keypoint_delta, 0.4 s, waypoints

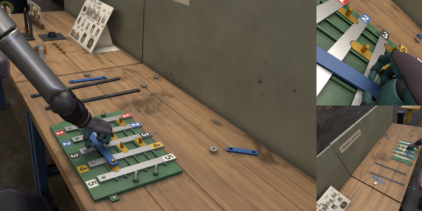R -169 677 1012, 0 100 3, 85 -2 53, 10, tips 17 29 107, 19 63 109, 6 45 63, -10 43 56, -22 41 51. Base. Camera 702, 2 45 89, 100 -5 0

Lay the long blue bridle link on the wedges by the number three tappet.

R499505501497500496506500501t500495500i500504500m500499500r500500500l500500500 B500500500
